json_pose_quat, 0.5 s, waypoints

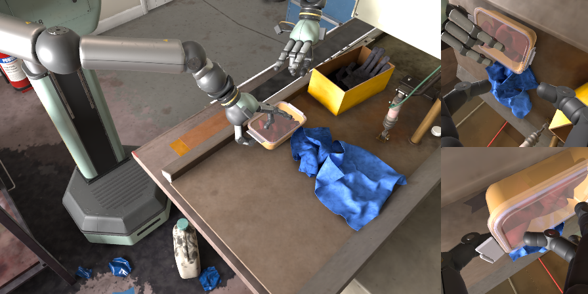R 684 286 43, 53 38 -76, 4 88 47, 25, tips 0 -26 127, 23 79 145, 0 17 126, -23 79 145. L 643 451 141, 35 -51 -79, -11 81 -57, 53, tips 0 36 132, 23 -102 130, 0 -34 134, -23 -102 130. Camera 1087 -223 789, -47 40 -78, 65 76 0
{"right": {"position": [0.684, 0.286, 0.043], "rotation": [0.261, 0.085, 0.934, 0.227], "gripper": 0.025, "thumb": [0.000, -0.026, 0.127], "index": [0.023, 0.079, 0.145], "middle": [0.000, 0.017, 0.126], "ring": [-0.023, 0.079, 0.145]}, "left": {"position": [0.643, 0.451, 0.141], "rotation": [0.153, -0.104, 0.939, -0.289], "gripper": 0.053, "thumb": [0.000, 0.036, 0.132], "index": [0.023, -0.102, 0.130], "middle": [0.000, -0.034, 0.134], "ring": [-0.023, -0.102, 0.130]}}

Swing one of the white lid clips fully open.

{"right": {"position": [0.683, 0.283, 0.032], "rotation": [0.260, 0.081, 0.938, 0.215], "gripper": 0.010, "thumb": [0.000, -0.018, 0.124], "index": [0.023, 0.084, 0.142], "middle": [0.000, 0.000, 0.121], "ring": [-0.023, 0.084, 0.142]}, "left": {"position": [0.644, 0.451, 0.140], "index": [0.023, -0.103, 0.129], "middle": [0.000, -0.035, 0.134], "ring": [-0.023, -0.103, 0.129]}}
